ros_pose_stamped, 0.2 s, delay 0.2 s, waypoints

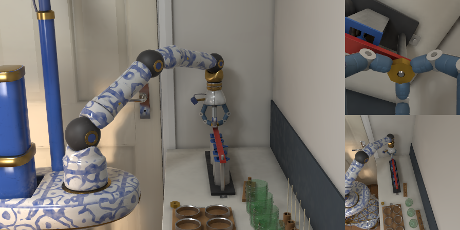R 508 406 120, 0 0 -100, 9 100 0, 24, tips 0 -21 131, 16 9 132, -17 10 132. Base. Camera 361 -1640 720, -1 97 -26, 100 0 -3
pose: {position: {x: 0.5076, y: 0.4061, z: 0.1200}, orientation: {x: 0.044, y: 0.999, z: -0.002, w: 0.002}}
gripper: {position: 0.0237}
thumb: {thumb_x: 0.0000, thumb_y: -0.0214, thumb_z: 0.1310}
index: {index_x: 0.0162, index_y: 0.0095, index_z: 0.1316}
middle: {middle_x: -0.0166, middle_y: 0.0097, middle_z: 0.1317}
base: {forward: 0.0000, left: 0.0000, turn_left: 0.000}

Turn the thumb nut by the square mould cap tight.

pose: {position: {x: 0.5070, y: 0.4043, z: 0.1218}, orientation: {x: 0.280, y: 0.960, z: -0.002, w: 0.001}}
gripper: {position: 0.0094}
thumb: {thumb_x: 0.0000, thumb_y: -0.0130, thumb_z: 0.1258}
index: {index_x: 0.0024, index_y: 0.0008, index_z: 0.1217}
middle: {middle_x: -0.0027, middle_y: 0.0012, middle_z: 0.1221}
base: {forward: 0.0000, left: 0.0001, turn_left: 0.000}
